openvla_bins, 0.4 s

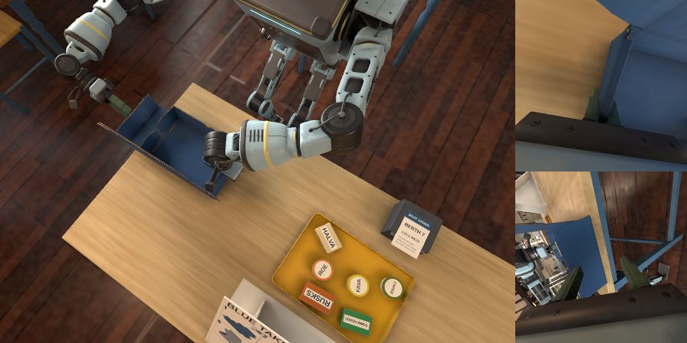R -447 -204 1030, 71 59 38, -46 -2 89, 68. L -99 10 970, 2 33 94, -84 -50 19, 8. Base. Camera 946, -2 -33 -94

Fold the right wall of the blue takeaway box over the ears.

161 147 122 123 134 126 158 128 128 128 128 128 128 11 128 128 128
